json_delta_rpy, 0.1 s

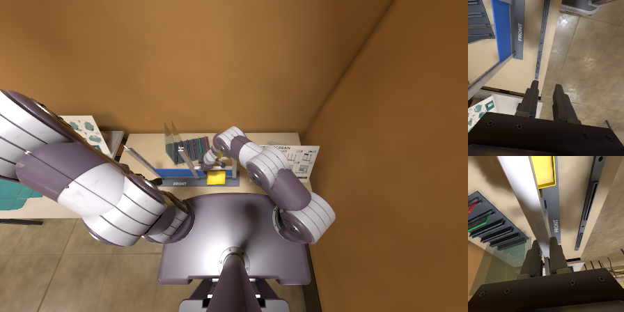R 396 203 952, 0 51 -86, -100 0 0, 17. L 172 384 1191, 3 22 -98, -100 -1 -4, 28. Base. Head 0 62. Camera 7 3 1833, 47 0 -88, 0 -100 0

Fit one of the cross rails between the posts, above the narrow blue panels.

{"right": {"grip": 0.00}}
